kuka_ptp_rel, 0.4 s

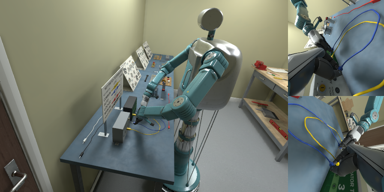R joints 43 17 -86 78 34 -25 -19, 423 40 60, 43 4 -90, 5 100 7, 0, tips 16 37 124, 16 58 125, 7 45 62. L joints 41 46 -81 82 105 -22 -97, 429 176 59, 42 -8 -91, 5 100 -7, 0, tips 15 -36 124, 16 -57 125, 7 -45 64. Torso joints 520. Base. Camera 321 1072 770, 7 -88 -48, -99 -12 8

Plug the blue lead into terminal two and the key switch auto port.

R: PTP_REL {A1 0.11, A2 -0.17, A3 -0.19, A4 -0.55, A5 0.35, A6 0.39, A7 -0.24}
L: PTP_REL {A1 -0.17, A2 -0.21, A3 0.31, A4 -0.38, A5 0.32, A6 -0.26, A7 -0.53}
L: SET_thumb({thumb_x -0.9, thumb_y 4.7, thumb_z 1.7})
L: SET_index({index_x -0.7, index_y -4.3, index_z 1.6})
L: SET_middle({middle_x 0.0, middle_y 0.2, middle_z 0.5})
